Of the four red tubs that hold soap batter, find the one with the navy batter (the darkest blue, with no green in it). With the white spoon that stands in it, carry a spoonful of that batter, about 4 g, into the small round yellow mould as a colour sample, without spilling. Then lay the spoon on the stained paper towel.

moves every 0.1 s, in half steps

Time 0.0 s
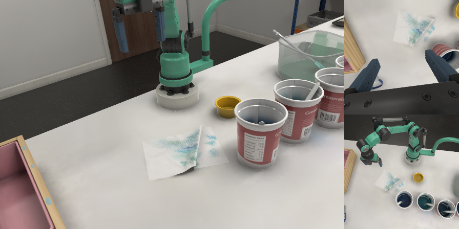C533 R482551395500600500581500559076

hold
R507502498499502499500
R517502500497506497489
R544508500494516497500
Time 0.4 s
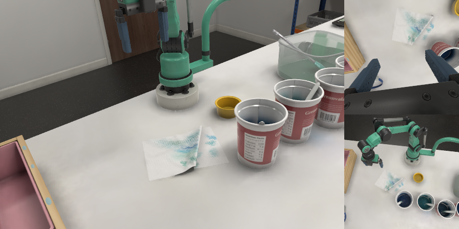C533 R484552395501600499583500556076

R575518497487526496479
R596530495483534495500
R603536496481538493483
R605542497481538493500
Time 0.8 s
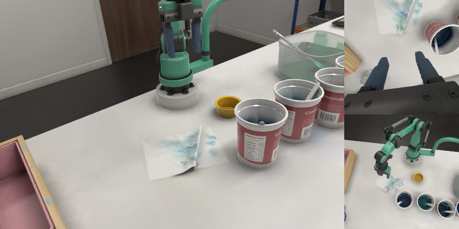C533 R502557394502599488593502537045

R602546497482538496488
R598550496483536498500
R598556496483536498491
R593562495483534500500
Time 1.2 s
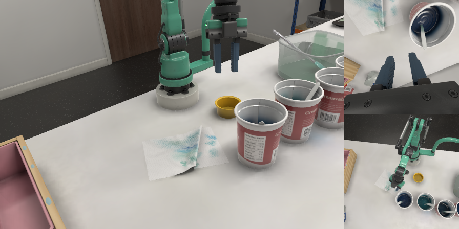C533 R525570393498596473600504507024

R586568496484532502500
R576574498486530500500
R564576500489526500500
R545564499492518500500
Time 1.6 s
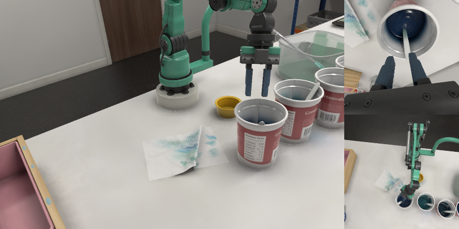C533 R541586392490593465599506487024

R525544499494510500500
R508522500
hold
hold
R500500500
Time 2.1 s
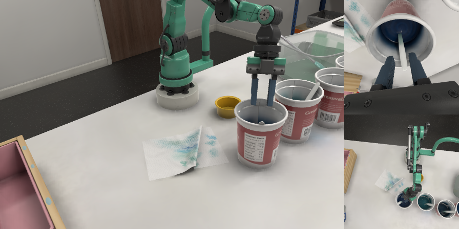C533 R543590392489592464599505484024

R498508496503500500500
R495520490
R495532485504498498500
R495540482504498498500
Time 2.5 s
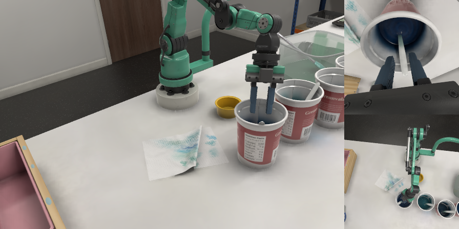C533 R542595390490593466599505485024

R495544482504500498500
R494544483
R494538486
R497534489
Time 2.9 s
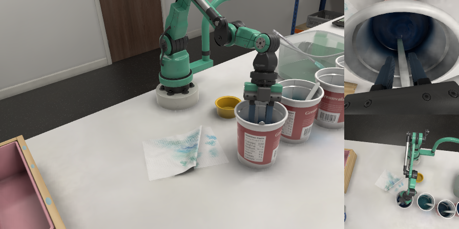C533 R541604387490594467599505485024

R498524493
R500512494500500500476
R500504497
hold
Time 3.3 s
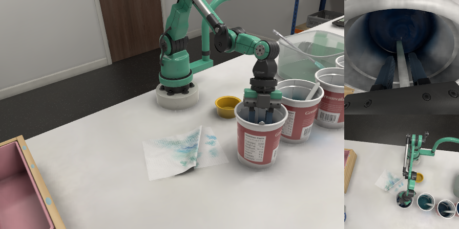C533 R541606386490594467599505485024

hold
hold
hold
hold
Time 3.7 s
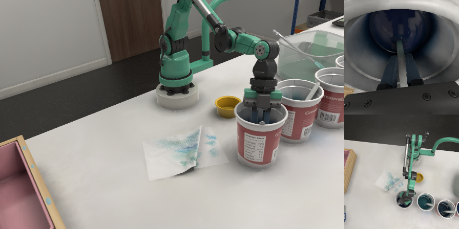C533 R541606386490594467599505485012

hold
hold
hold
hold
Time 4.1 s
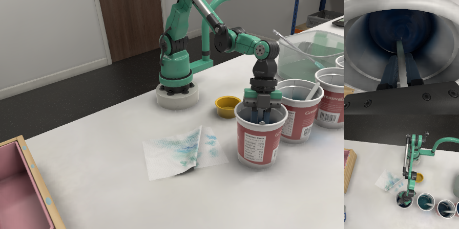C533 R541606386490594467599505485012

R497500503500516500500
R493498507500536497500
R493496513500558494500
R496494518500574494500
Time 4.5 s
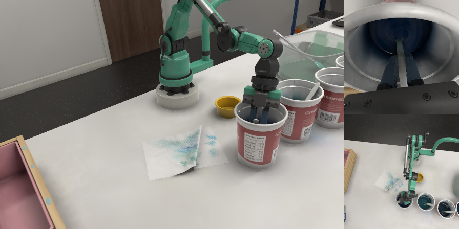C533 R540606388483594471589502455013

R498496520500580494500
R498498517498578496500
R496500510499562499500
R496496504501540496500
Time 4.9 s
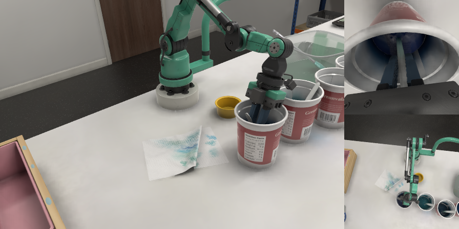C533 R539605391473595482557500418013

R494480500514520477500
R489460495528508455500
R477432486542502432500
R467418480551500414500
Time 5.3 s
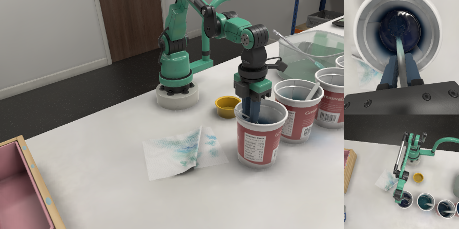C533 R535594389510599507551501414013

R467438480557500402500
R474466484555500404500
R483484489534498441500
R491492495514498477500
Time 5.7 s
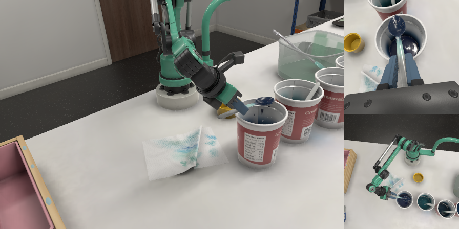C533 R531587386557575534552500414013

R499498499
hold
hold
hold
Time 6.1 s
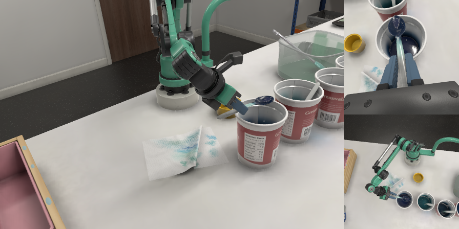C533 R530587386558573536552500415013

R500500500
hold
hold
hold
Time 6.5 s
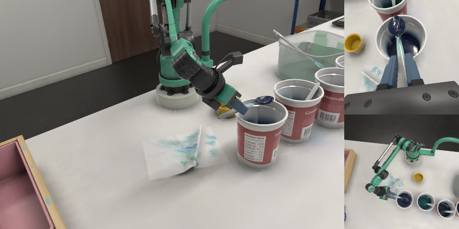C533 R530587386558573536552500415013

hold
hold
hold
hold
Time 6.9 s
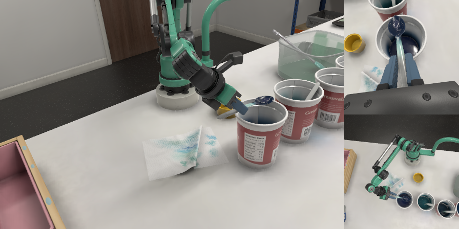C533 R530587386558573536552500415013

hold
hold
hold
hold
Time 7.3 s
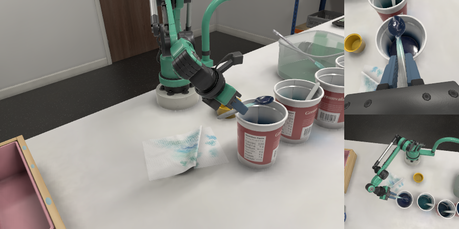C533 R530587386558573536552500415013

hold
hold
hold
hold
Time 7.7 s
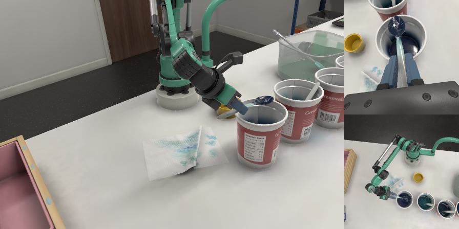C533 R530587386558573536552500415013

hold
hold
hold
hold
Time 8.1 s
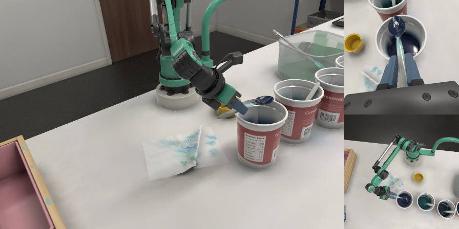C533 R530587386558573536552500415013

hold
hold
hold
hold
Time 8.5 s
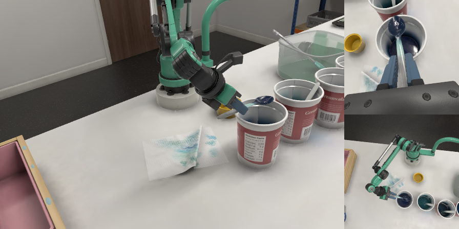C533 R530587386558573536552500415013

R500500500499500499500
R500500503496500499500
R497500509
R496500516497500500500
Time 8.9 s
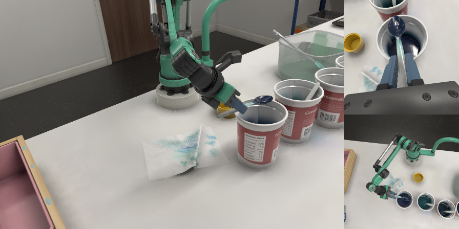C533 R530587387559574534552498415013

R495498526
R493498537
R491500547503498500500
R490502557
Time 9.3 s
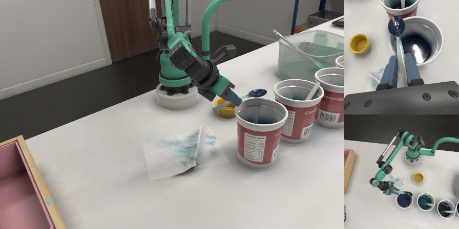C533 R529587396558573535552498415013

R490510563504496501500
R488518568504496501500
R486528570
R486536567501498501500
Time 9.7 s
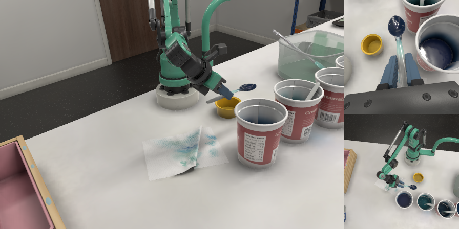C533 R526592410557573537554500416013

R489542564
R490546560500496500500
R490548557501496499500
R489546555
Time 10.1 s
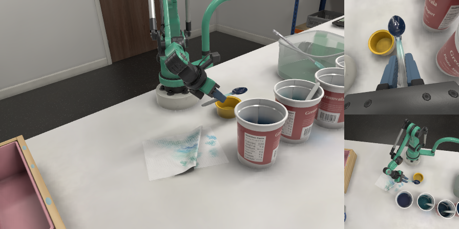C533 R524602423557573539556500417013

R490542548503498500500
R490538543
R493528537
R494520530501498499500
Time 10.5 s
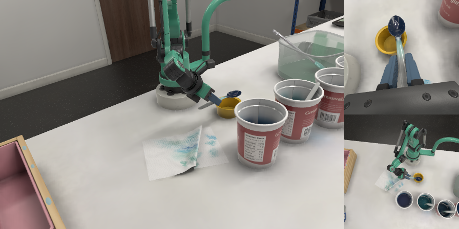C533 R522609432557572540556501417013

R496514521
R498508514
R497500509497500500500
R499500504
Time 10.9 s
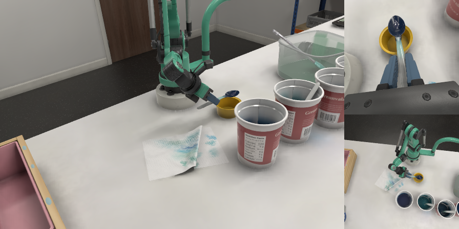C533 R521610435557572540557500418013

hold
R500500500
hold
hold
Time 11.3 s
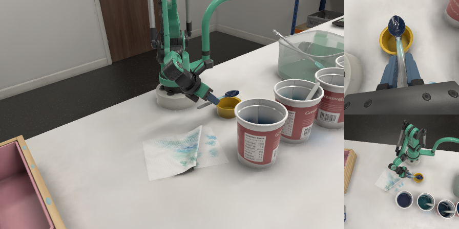C533 R521610435557572540557500418013

R499504499499500501500
R494508497496500504500
R493512499490500513500
R494512503484500523500
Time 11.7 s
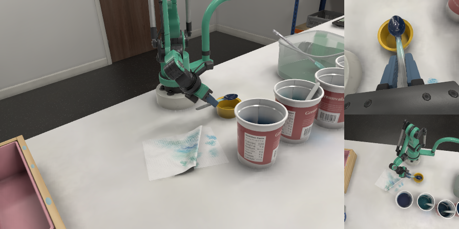C533 R520612434552578536557500418013

R499506507478500532500
R499498507475500535500
R502492507474500536500
R506488508474500536500
